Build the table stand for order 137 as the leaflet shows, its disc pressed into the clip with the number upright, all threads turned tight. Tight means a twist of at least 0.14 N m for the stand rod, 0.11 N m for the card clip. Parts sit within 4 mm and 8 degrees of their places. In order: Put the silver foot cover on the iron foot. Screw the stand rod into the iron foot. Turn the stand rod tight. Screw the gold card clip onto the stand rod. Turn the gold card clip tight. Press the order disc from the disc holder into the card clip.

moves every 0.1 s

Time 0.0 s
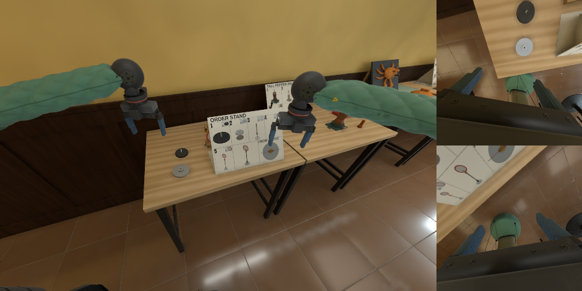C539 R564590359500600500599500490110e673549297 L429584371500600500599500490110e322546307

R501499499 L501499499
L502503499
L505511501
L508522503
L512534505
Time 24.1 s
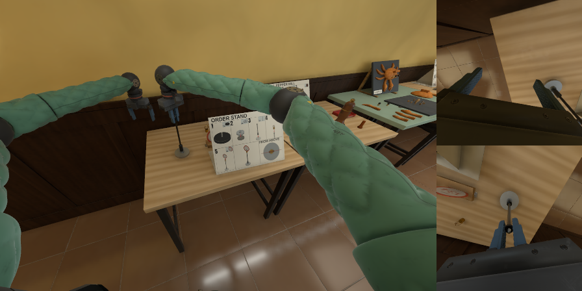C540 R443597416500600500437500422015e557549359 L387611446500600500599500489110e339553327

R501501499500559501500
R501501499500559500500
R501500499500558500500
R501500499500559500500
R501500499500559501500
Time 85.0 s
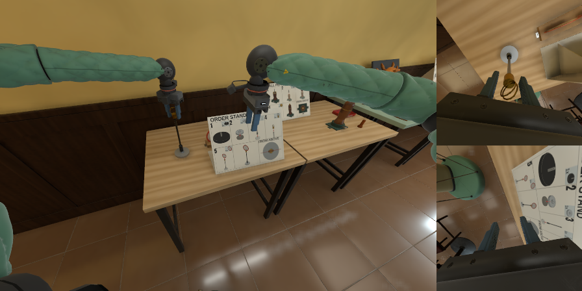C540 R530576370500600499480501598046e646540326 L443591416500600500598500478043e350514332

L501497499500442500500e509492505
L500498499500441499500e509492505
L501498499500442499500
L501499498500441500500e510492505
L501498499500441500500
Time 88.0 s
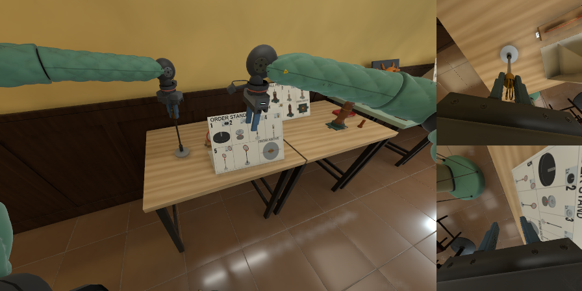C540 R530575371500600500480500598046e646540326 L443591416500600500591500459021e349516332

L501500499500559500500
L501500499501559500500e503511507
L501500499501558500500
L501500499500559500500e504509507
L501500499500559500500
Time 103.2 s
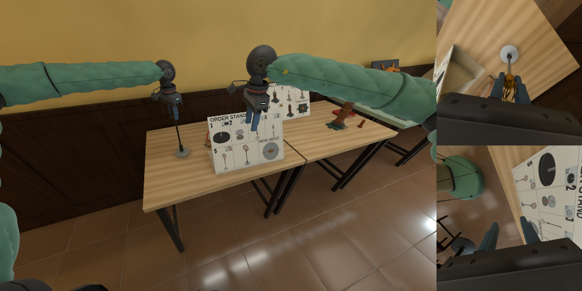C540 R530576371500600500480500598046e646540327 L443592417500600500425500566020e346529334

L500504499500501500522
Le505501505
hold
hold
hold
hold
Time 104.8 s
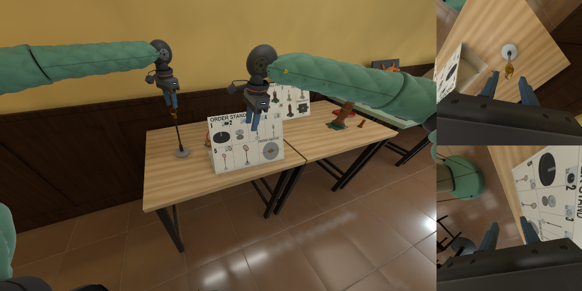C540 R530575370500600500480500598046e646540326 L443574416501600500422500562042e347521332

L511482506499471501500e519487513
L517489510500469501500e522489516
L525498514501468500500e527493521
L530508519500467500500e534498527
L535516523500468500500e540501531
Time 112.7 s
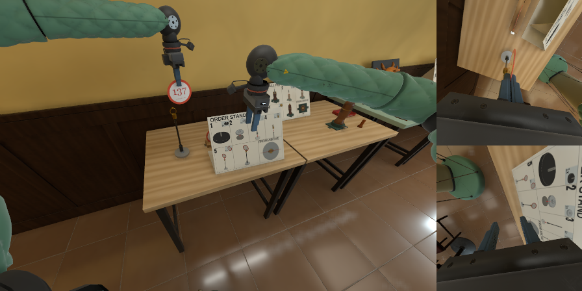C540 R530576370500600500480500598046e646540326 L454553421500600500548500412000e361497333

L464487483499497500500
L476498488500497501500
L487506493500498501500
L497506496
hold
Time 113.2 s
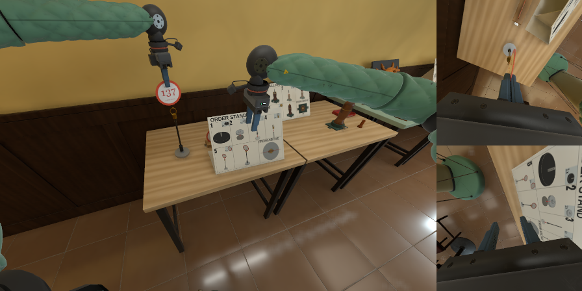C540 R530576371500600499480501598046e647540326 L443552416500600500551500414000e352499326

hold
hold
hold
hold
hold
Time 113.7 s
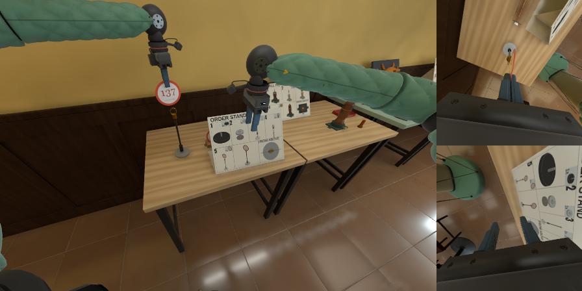C540 R530576370500600500480500598046e646540326 L442552416500600500551500414000e352499326

L503499499
hold
hold
hold
hold
L500503498500499499500
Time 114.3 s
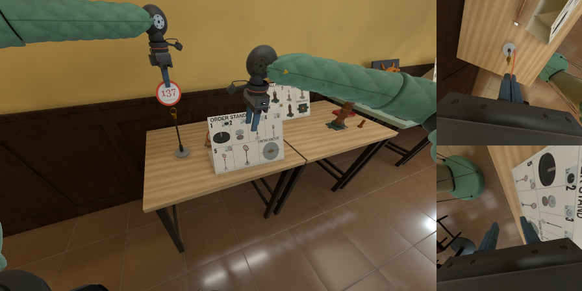C540 R530576370500600500480500598046e646540326 L443552416500600500551500414000e352499327

L500509498e504504506
L500514498
L501514499
L501514499
L501514499
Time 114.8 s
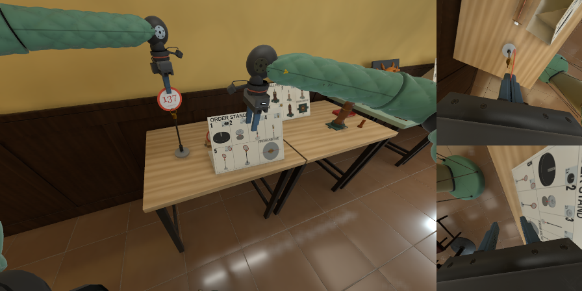C540 R530576370500600499480501598046e646540326 L442560416500600500552500414000e351502327

L501511498
L502508498
L502506498
L502505498
L501502498
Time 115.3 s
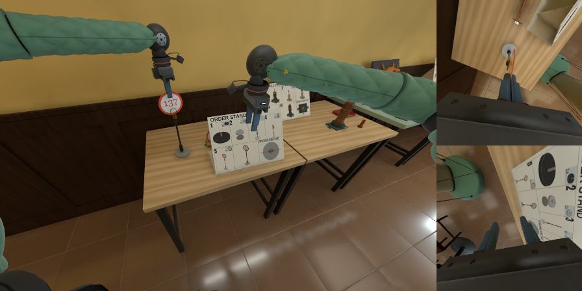C540 R530576370500600500480500598046e646540326 L443564416500600500552500414000e350504328

hold
hold
L501500499e507499506
L501498499
L501497499
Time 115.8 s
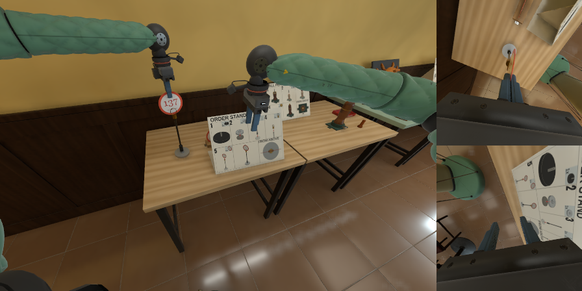C540 R530576371500600499480501598046e646540326 L443564416500600500552500414000e351503327

L501496498
L501496498
hold
hold
L501497498
L501498498500500500540
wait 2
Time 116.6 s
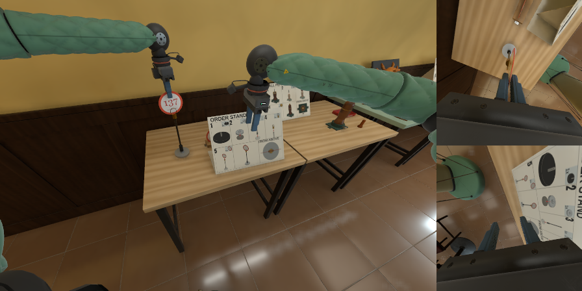C540 R530575370500600500480500598046e646540326 L443564416500600500552500414017e351503327

hold
L501499499
hold
hold
hold
L501491498
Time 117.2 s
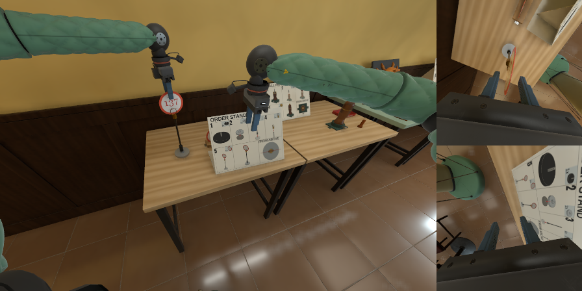C540 R530576370500600499480501598046e646540326 L442564416500600500552500414040e351503327

L501484498
L502477499
L501474498
L500475493e506492501
L497478486e501492496
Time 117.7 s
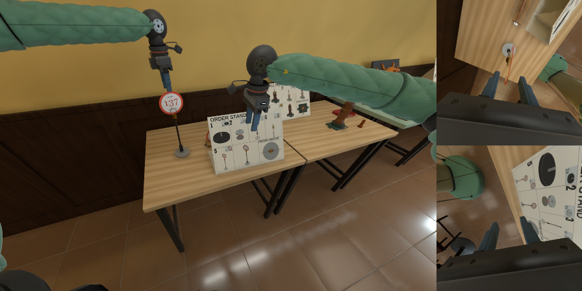C540 R530576370500600500480500598046e646540326 L443555415501600500552500414040e351500326

L494480475e493497491
L490480465e486499485
L488482458e482501481
L488483454e481502479
L489485456e482504480
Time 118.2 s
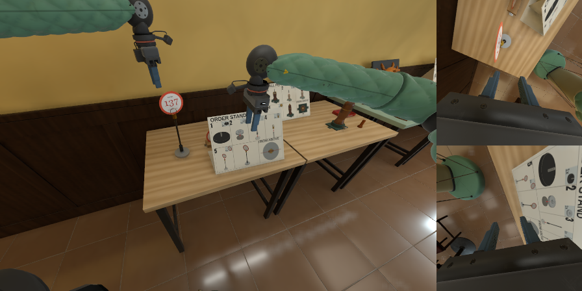C540 R530576370500600500480500598046e646540326 L437545398500600500552500414040e341499314

L490487462e485504483
L493491471e491503489
L496494480
L499496489
hold
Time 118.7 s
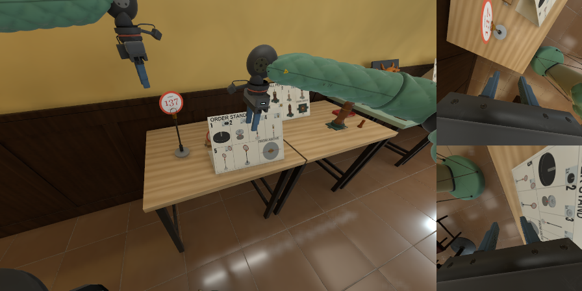C540 R530575371500600499480501598046e647540327 L433541385501600500552500414040e335500307

L501498498
hold
hold
hold
hold
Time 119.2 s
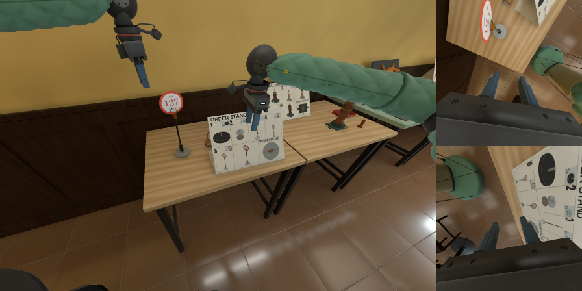C540 R530575371500600500480500598046e647540327 L433541385500600500552500414040e335500306

hold
hold
hold
hold
hold
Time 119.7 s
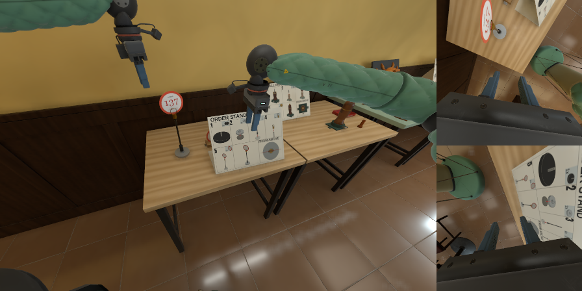C540 R530575371500600500480500598046e647540327 L433541385500600500552500414040e335500306

done
